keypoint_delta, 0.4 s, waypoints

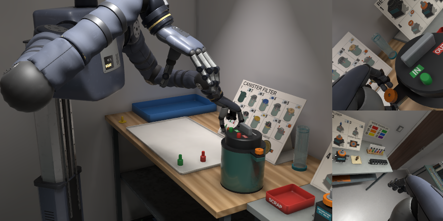R 48 216 865, 0 100 0, 95 0 -31, 96, tips 15 -12 123, 21 106 124, 4 106 125, -13 107 122, -28 104 102. L 245 543 1446, 0 100 -1, -99 0 -15, 33, tips 15 -23 125, 24 -70 125, 6 -71 125, -10 -40 65, -22 -40 59. Base. Camera 1578, 0 31 95, 100 1 0

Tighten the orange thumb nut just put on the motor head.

R500500500 L500500498525501482478500521t500494500i500506500m500506500r499500501l501501501 B500500500
